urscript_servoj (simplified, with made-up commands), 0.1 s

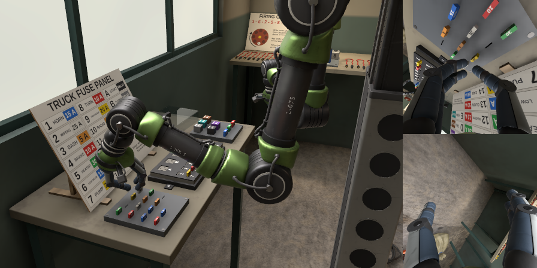R joints 57 -6 114 -6 -109 -9, 300 -580 2, 34 -52 -78, 55 -57 61, 126, tips 0 -75 146, 12 74 147, -12 74 147. L joints 13 1 117 6 -90 -150, 481 247 59, -6 -43 -90, 80 52 -29, 8, tips 0 13 145, 12 -13 146, -12 -12 146. Torso joints 608. Base. Camera 12 938 572, 33 -85 -41, -93 -36 0
right: servoj([1.0001, -0.1042, 1.9837, -0.1057, -1.8986, -0.1566])
right: rq_move(0)
right: set_thumb([0.000, -0.075, 0.146])
right: set_index([0.012, 0.074, 0.147])
right: set_middle([-0.012, 0.074, 0.147])
left: servoj([0.2345, 0.0168, 2.0404, 0.1039, -1.5723, -2.6133])
left: rq_move(238)
left: set_thumb([0.000, 0.013, 0.145])
left: set_index([0.012, -0.013, 0.146])
left: set_middle([-0.012, -0.012, 0.146])
set_torso([0.608])
set_base([0.000, 0.000, 0.0000])

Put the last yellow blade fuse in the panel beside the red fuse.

left: servoj([0.2362, 0.0028, 2.0004, 0.1002, -1.5140, -2.6206])
left: set_thumb([0.000, 0.013, 0.144])
left: set_middle([-0.012, -0.011, 0.146])
set_base([0.000, 0.000, -0.0001])
